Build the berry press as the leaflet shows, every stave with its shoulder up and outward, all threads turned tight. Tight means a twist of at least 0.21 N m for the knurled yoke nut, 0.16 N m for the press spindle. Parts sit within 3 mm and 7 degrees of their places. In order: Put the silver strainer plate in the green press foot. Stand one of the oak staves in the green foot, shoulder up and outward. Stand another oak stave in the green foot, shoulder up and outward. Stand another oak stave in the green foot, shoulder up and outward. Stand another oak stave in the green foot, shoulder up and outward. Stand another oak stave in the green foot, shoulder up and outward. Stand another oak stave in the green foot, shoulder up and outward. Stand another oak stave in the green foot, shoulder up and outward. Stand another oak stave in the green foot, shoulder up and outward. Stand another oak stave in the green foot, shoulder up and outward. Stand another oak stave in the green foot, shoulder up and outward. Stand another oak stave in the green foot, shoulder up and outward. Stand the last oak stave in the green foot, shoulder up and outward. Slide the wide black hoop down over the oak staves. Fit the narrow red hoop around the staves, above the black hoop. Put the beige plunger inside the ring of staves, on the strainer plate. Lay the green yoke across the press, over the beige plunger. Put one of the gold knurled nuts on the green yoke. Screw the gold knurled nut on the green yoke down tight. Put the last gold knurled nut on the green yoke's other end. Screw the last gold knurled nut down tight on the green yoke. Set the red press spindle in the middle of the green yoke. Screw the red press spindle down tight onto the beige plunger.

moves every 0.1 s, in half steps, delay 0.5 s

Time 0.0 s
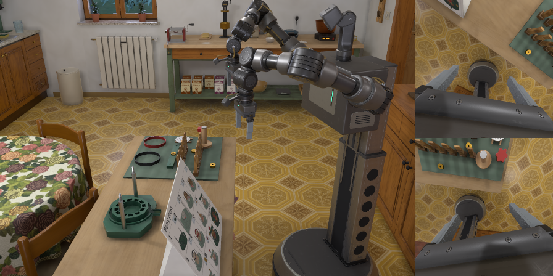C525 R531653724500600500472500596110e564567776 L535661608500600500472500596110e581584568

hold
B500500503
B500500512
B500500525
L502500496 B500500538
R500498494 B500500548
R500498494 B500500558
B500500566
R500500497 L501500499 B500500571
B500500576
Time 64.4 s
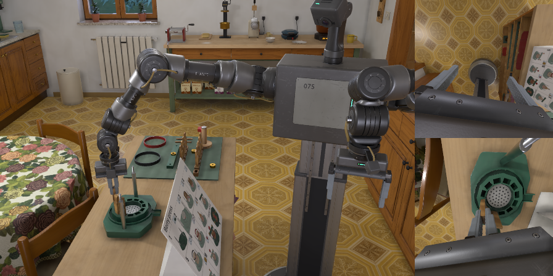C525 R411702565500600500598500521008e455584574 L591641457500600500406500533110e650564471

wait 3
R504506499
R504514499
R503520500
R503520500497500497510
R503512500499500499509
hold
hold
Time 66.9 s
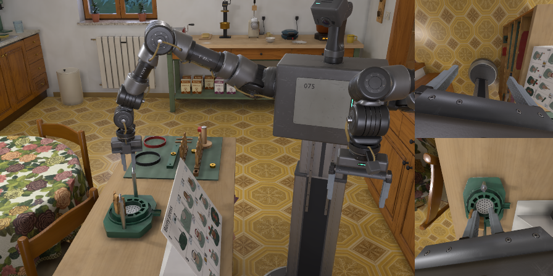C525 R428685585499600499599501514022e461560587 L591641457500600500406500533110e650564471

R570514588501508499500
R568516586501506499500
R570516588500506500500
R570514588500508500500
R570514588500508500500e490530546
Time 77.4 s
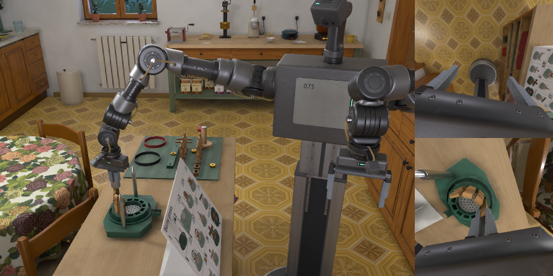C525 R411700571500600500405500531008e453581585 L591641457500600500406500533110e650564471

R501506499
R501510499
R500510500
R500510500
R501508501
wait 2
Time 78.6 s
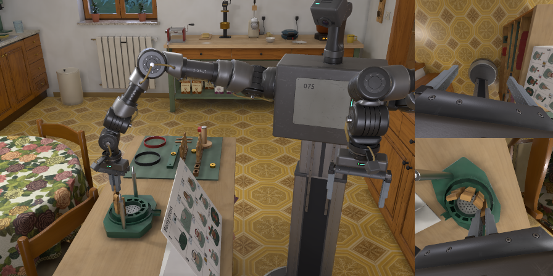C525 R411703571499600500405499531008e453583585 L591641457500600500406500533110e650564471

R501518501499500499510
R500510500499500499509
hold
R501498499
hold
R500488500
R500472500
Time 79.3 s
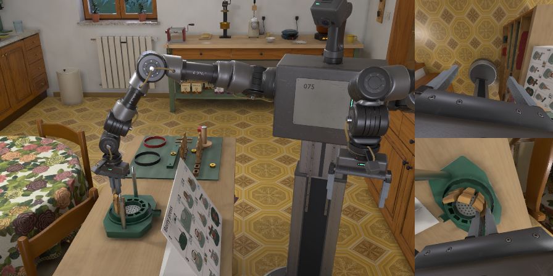C525 R411707571500600500405500531008e452587583 L591641457500600500406500533110e650564471

R500446500
R503424503500500500505
R509414513500498500500e522426513
R515418526
R525448547501496499500
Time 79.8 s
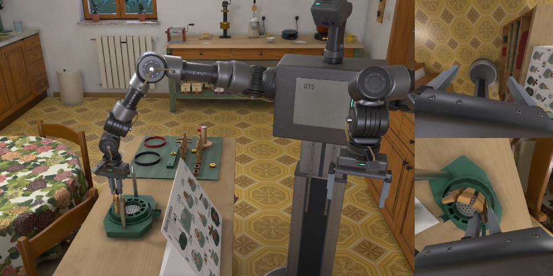C525 R411705571500600500405500531017e452585584 L591641457500600500406500533110e650564471

R536478565501496499500
R542496581500494500500
R547500592500494500500e511472543
R551502597500494500500
R552502595500494500500
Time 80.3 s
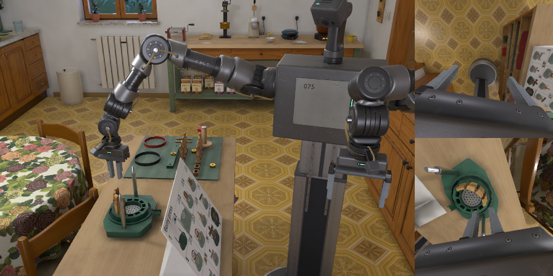C525 R414686574500600499405500530022e458567590 L592641457500600500406500533110e650564471

R554506594501494499500
R552508595501494499500e508492533
R551512594500494500500
R551514594500494500500
R551514594500494500500
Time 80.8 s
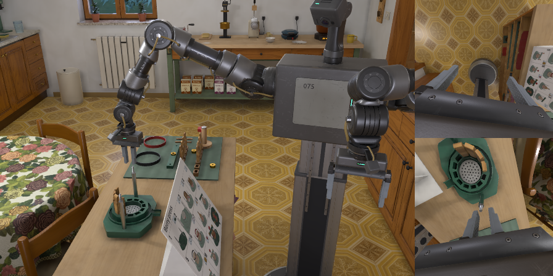C525 R424685595500600499403500525022e460561600 L591641457500600500406500533110e650564471

R552514595500494500500e498512534
R552514595501494499500
R549514595501494499500
R551514594500494500500
R551514594500494500500
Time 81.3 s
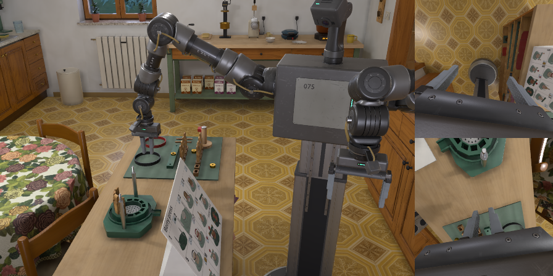C525 R439688622500600500402500519022e462560613 L591641457500600500406500533110e650564471

R551514594500494500500
R549516595501494501500
R547522589501494501500
R542528578500494500500
R529536551
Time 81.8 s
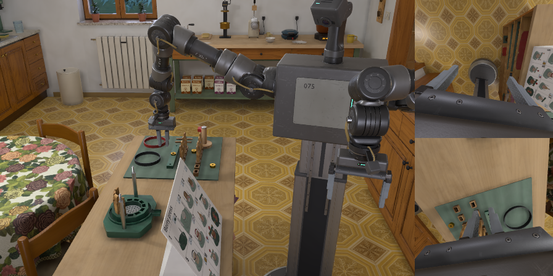C525 R452691645500600500401500514022e462564621 L591641457500600500406500533110e650564471

R517540528500498500500
R506532513
R503522503
R500512500
hold
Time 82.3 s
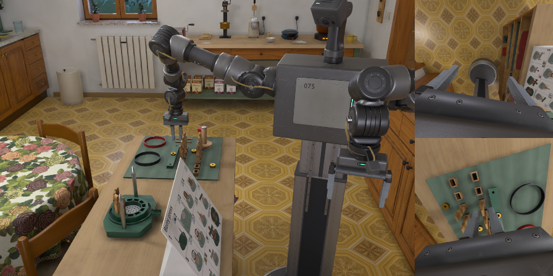C525 R465697670500600500400500508022e459580633 L591641457500600500406500533110e650564471

R501500501
hold
hold
hold
R500506497
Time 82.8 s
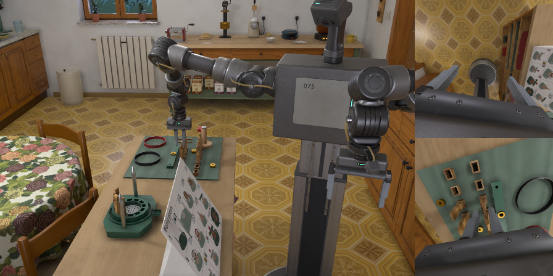C525 R466704673500600500400500508022e458586634 L591641457500600500406500533110e650564471

R500516494
R500530497
R500536500500498500500e492538497
R500532500e491538492
R500522500e492528491
R501512499
hold
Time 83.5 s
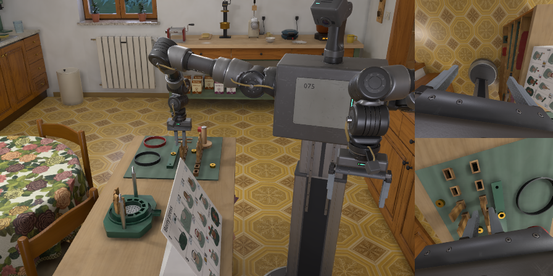C525 R466706672500600500400500508022e458589634 L591641457500600500406500533110e650564471

hold
R500498500500500500478
hold
hold
hold
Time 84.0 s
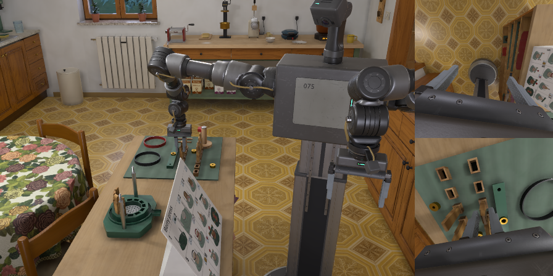C525 R466713672500600500400500507022e456596633 L591641457500600500406500533110e650564471

hold
hold
R500498500
R500488500
R500472500
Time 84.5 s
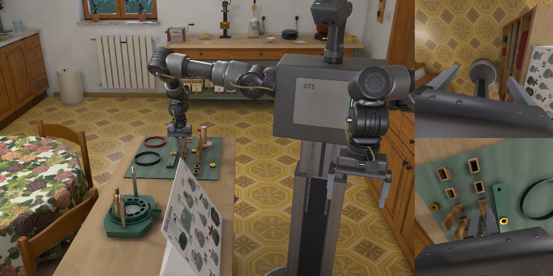C525 R466713672500600500400500507008e456596633 L591641457500600500406500533110e650564471

R499446499
R499428493500496500500
R490426477500484500500
R480438459500470500500
R471454449500464500500
R471470446500462500500
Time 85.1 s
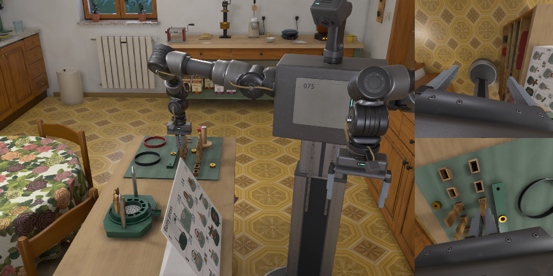C525 R466709672500600500400500507008e457593633 L591641457500600500406500533110e650564471

R472476447499462499500
R472478447499462499500
R472478447500462500500
R471476446500462500500
R471476446500462500500
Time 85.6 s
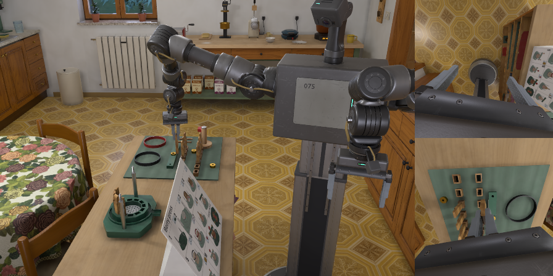C525 R461692662500600500402500482008e459572625 L591641457500600500406500533110e650564471

R472478447500462500500
R472478447500462500500
R472478447499464501500
R471476446499462501500
R472476447500462500500e506482455
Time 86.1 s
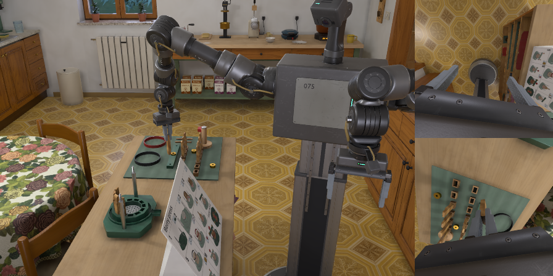C525 R453686647500600500414500448008e461563615 L591641457500600500406500533110e650564471

R472476447500462500500e506484452
R471478446500462500500
R471478446500462500500
R472478447500462500500
R474476446497462500500
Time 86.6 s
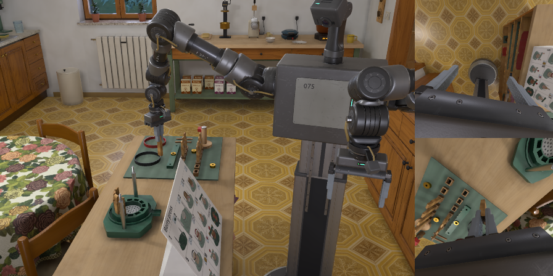C525 R445680633500600500438500422008e463556604 L591641457500600500406500533110e650564471

R472476447499462501500
R472478447500464500500
R472478447500464500500e508496455
R471478446500462500500e508496458
R471480446500460500500e508496464
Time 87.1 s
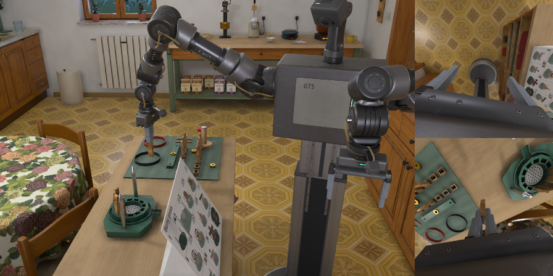C525 R438674618500600500469500405008e465552594 L591641457500600500406500533110e650564471

R472482447500462500500e506500468
R472484447499462501500e506502468
R472488447499462501500
R471490446500462500500
R472492447500462500500
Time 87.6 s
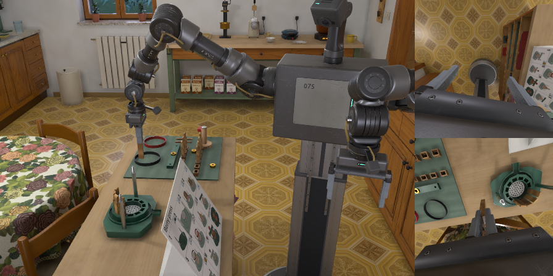C525 R430668604500600500504500400008e468550583 L591641457500600500406500533110e650564471

R471494446500462500500
R472498447500462500500
R473506449500462500500e494514490
R477524453499468501500e485520508
R481546463499474501500e476530516
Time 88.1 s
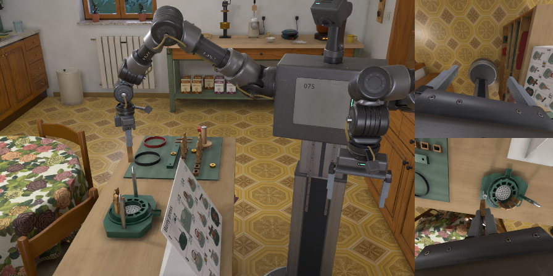C525 R422665590500600500538500408008e469552575 L591641457500600500406500533110e650564471

R488570481499484501500e468546512
R493588493e464556516
R499596499e463562519
R500590500e468564512
R501576501e474556513
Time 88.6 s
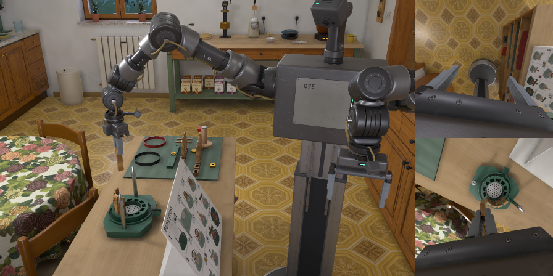C525 R416670577500600500565500424008e466557574 L592641457500600500406500533110e650564471

R501558501e479544516
R503538500e487530512
R503522500e493520504
R503512500e497510500
R501504499e497506500
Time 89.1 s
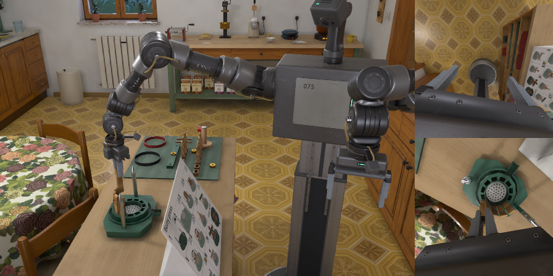C525 R415694576500600500567500426008e457573577 L591641457500600500406500533110e650564471

Re499502501
hold
hold
R500500500501500499500
hold
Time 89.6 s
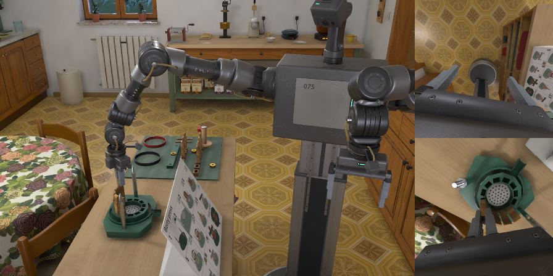C525 R415700576500600500567500426008e455578579 L591641457500600500406500533110e650564471

hold
R503502503
R502504506
R501508504
R501510501
R500510500
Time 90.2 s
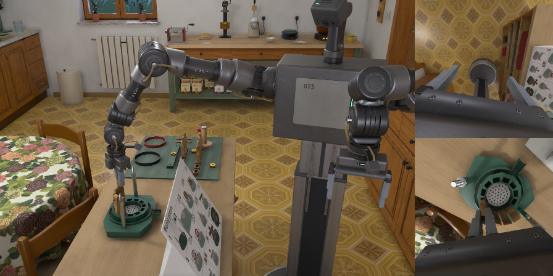C525 R415700576500600500567500426008e455578579 L591641457500600500406500533110e650564471

R500508500e496504511
hold
hold
hold
hold
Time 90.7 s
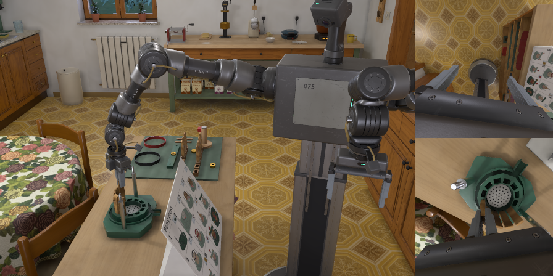C525 R415702577500600500567500426008e454580579 L591641457500600500406500533110e650564471

R500508500
R500516500e496510511
R500518500e493516517
R500516500500502500510e494516511
R500510500500502500509
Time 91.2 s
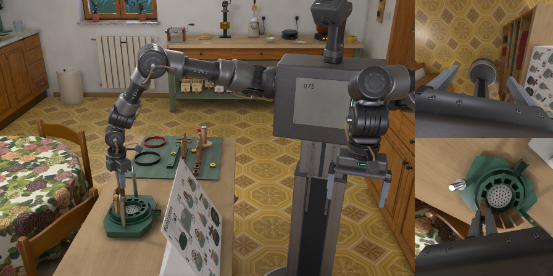C525 R415703577500600500567500426008e454580580 L591641457500600500406500533110e650564471

hold
hold
hold
R501486501
R501470501
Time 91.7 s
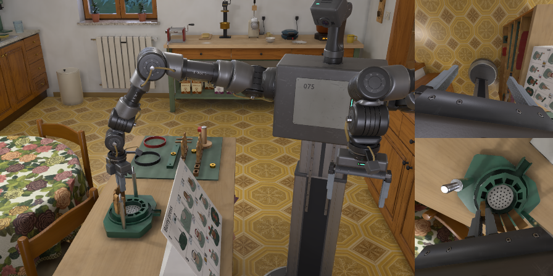C525 R415707577501600500566500425009e453584582 L591641457500600500406500533110e650564471

R501442499
R503420500500500500505
R507414505500504500500
R512424513500510500500
R521452527500518500500
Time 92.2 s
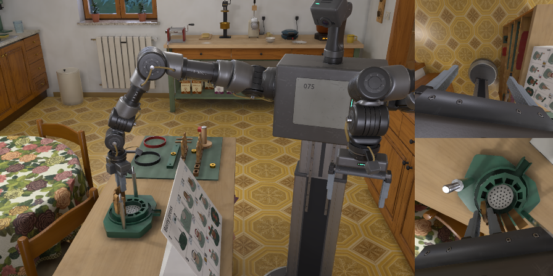C525 R415704577500600500566500425017e453581583 L591641457500600500406500533110e650564471

R529482539500526500500
R534498547501534499500
R538500552501538499500e507482532
R539500553500538500500e507484532
R541500552500538500500
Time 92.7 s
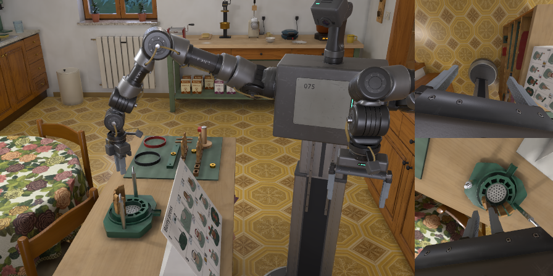C525 R418685580499600500561500420022e459564587 L592641457500600500406500533110e650564471

R541500552500538500500
R541502552500538500500
R541504555501538499500
R541506555501538499500
R542506554500538500500
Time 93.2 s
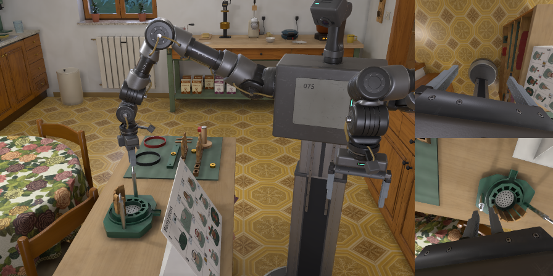C525 R427685593500600500531500405022e461559597 L591641457500600500406500533110e650564471

R541506552500538500500
R541506552500540500500e505498527
R542508554500540500500e504500526
R541508555500538500500e504502526
R539508553499538499500
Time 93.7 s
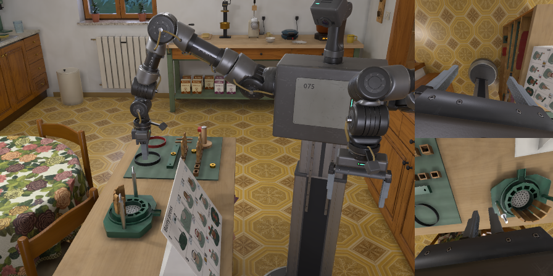C525 R438686607500600500496500400022e463557607 L591641457500600500406500533110e650564471

R539508553500538500500
R542508554501538499500
R542508554501538499500
R541508552500538500500
R541508555500540500500
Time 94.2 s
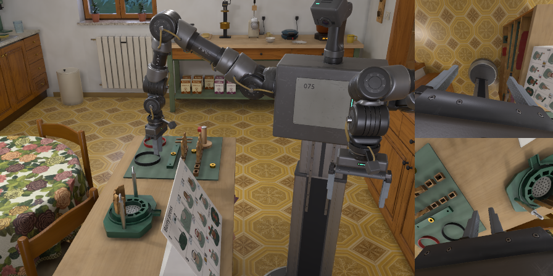C525 R449688622500600500460499408022e464557615 L591641457500600500406500533110e650564471

R539506553500538500500
R542508554500538500500
R542508554500538500500
R539508553500538500500
R541508552501538499500
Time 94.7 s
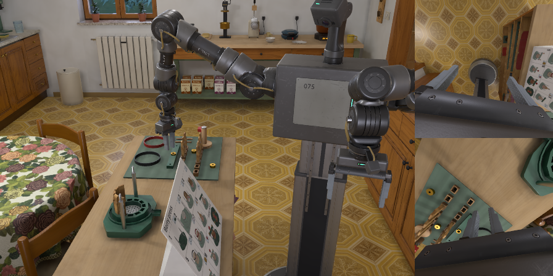C525 R460690636500600500430500428022e465559623 L591641457500600500406500533110e650564471

R542508554501538499500
R541506555500538500500
R539508553500538500500
R539508553500538500500
R541514552500540500500
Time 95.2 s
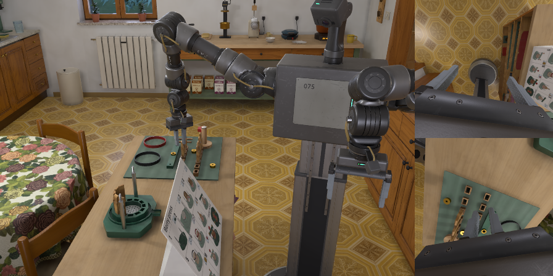C525 R471692650500600500410500457022e466563631 L591641457500600500406500533110e650564471

R539520551500538500500
R526524536500526500500
R513524521500512500500e480548499
R504524510503506500500e454580460
R508524509501508499500e450602453
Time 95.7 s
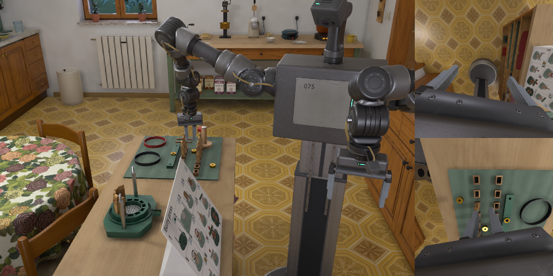C525 R481695664500600500400500492022e466570639 L591641457500600500406500533110e650564471

R511524506e469582471
R505520503e489544491
R504512502e497520500
Re497510497
R500500500
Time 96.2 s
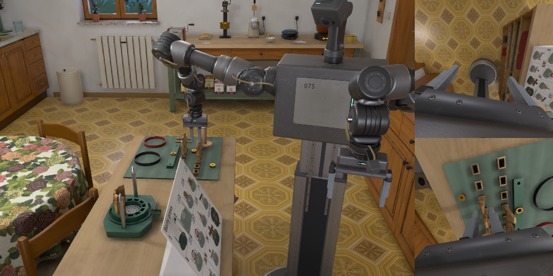C525 R485701670500600500400500506022e461582638 L592641457500600500406500533110e650564471

hold
hold
hold
hold
hold
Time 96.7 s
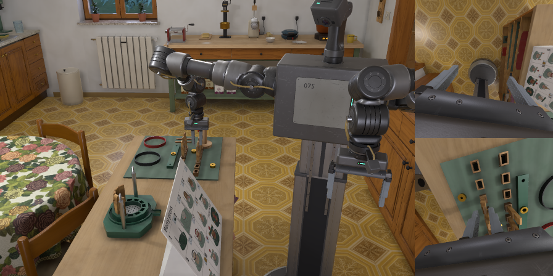C525 R486704671500600500400500508022e457595634 L592641457500600500406500533110e650564471

hold
R500506500
R500516500
R500528500e496532498
R500536500e496540498
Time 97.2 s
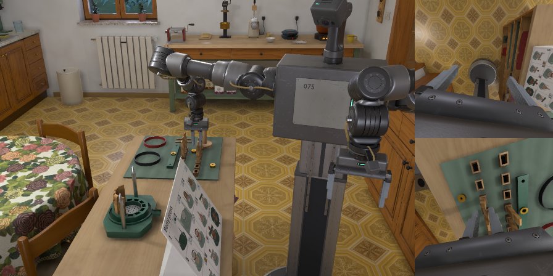C525 R486704671500600500400500507022e457595634 L591641457500600500406500533110e650564471

R501532499e499536501
R501522499e499526501
R501510499
hold
R500500500
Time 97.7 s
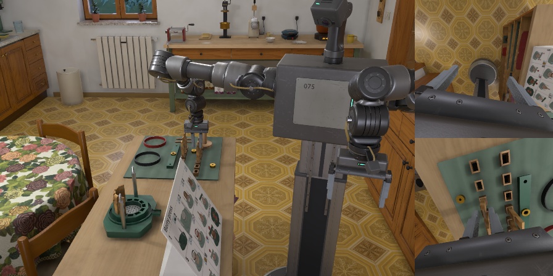C525 R486709671500600500400501507022e456601634 L591641457500600500406500533110e650564471

R500500500500498500478
hold
hold
hold
hold
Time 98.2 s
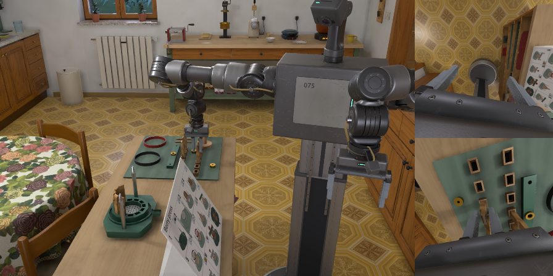C525 R486713670500600500400500507022e456604634 L591641457500600500406500533110e650564470

hold
R501496501
R501486501
R500470500
R499444499
R495424491500496500500
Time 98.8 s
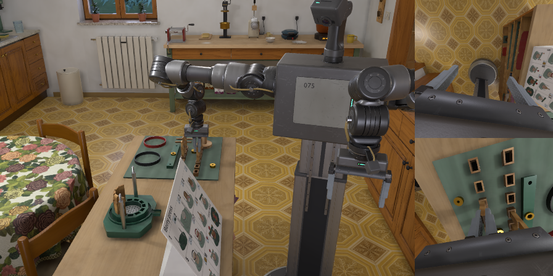C525 R486713671500600500400500507008e456604634 L591641457500600500406500533110e650564470

R479424470500484500500
R465438448500472500500
R456454435500464500500
R453466432499460499500
R452472433499460499500e509436444
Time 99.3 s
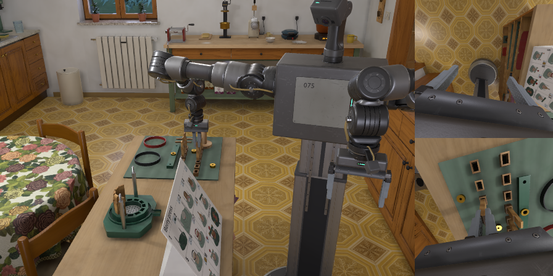C525 R485702670500600500400500505008e456594632 L591641457500600500406500533110e650564470

R452472433500462500500
R452472433500462500500
R452472433500460500500
R453474432499460501500
R453474432499462501500
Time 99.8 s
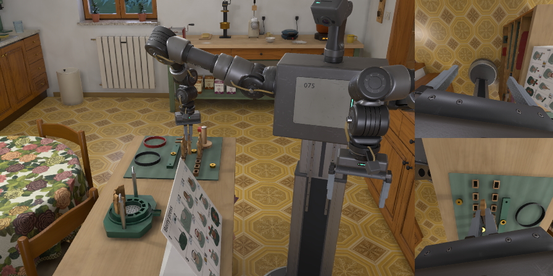C525 R474690654500600500404500474008e458571619 L591641457500600500406500533110e650564470

R452472433500462500500e514468440
R452472433500462500500e515472439
R452474433500462500500e516474446
R452474433499462501500e517476450
R453472435499462501500e517480450
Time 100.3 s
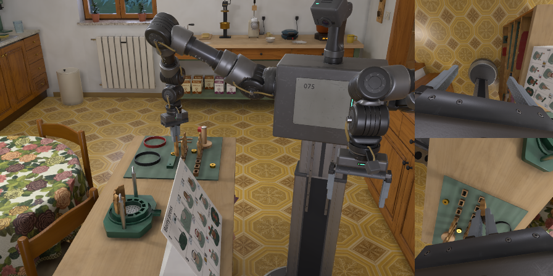C525 R462683636500600500419500441008e462559605 L591641457500600500406500533110e650564471

R453472432499460499500
R452472433500460500500
R452472433500460500500
R452474430499462501500e515492457
R453476432499462501500e513498457
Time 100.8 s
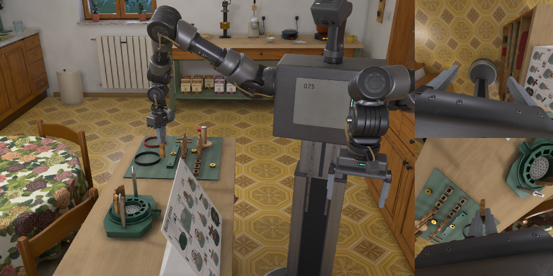C525 R449675618500600500445500417008e466552589 L591641457500600500406500533110e650564471

R452478433500460500500e510498469
R452480433500460500500e506494492
R452486433500462500500e501494507
R454492436499464501500e495502512
R458512444499466501500e484516515
